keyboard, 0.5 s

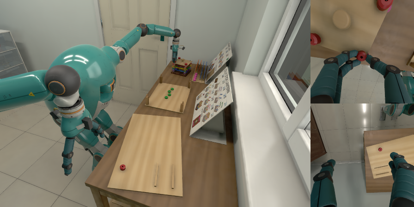R -204 415 343, 0 100 0, 31 0 95, 126, tips 0 -75 146, 12 74 147, -12 74 147. L 187 545 1471, 1 100 0, -19 0 -98, 13, tips 0 16 145, 12 -18 147, -12 -10 145. Base. Camera 666, 2 57 82, 100 -3 0

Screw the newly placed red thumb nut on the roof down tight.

L> z16 thumb 0 11 1 index 0 -9 1 middle 0 -14 2
